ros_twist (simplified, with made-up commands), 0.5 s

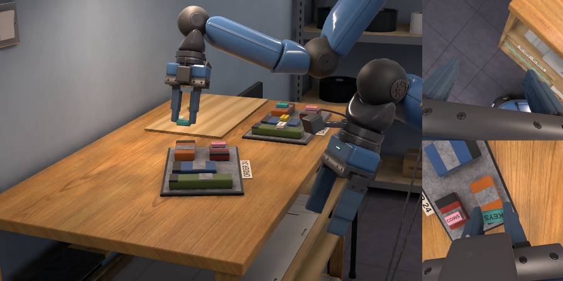R 622 -268 95, 22 27 -94, 83 -55 4, 31. L 558 287 78, 39 1 -92, -17 -98 -8, 94. Base. Camera 1029 1104 512, -31 -90 -31, -94 33 -2

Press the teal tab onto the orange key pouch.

right_twist: {linear: {x: 0.016, y: 0.048, z: -0.016}, angular: {x: 0.03, y: 0.05, z: 0.46}}
right_gripper: {position: 0.019}
left_twist: {linear: {x: 0.000, y: 0.000, z: 0.000}, angular: {x: 0.00, y: 0.00, z: 0.00}}
left_gripper: {position: 0.094}
cmd_vel: {linear: {x: 0.000, y: 0.000}, angular: {z: 0.000}}
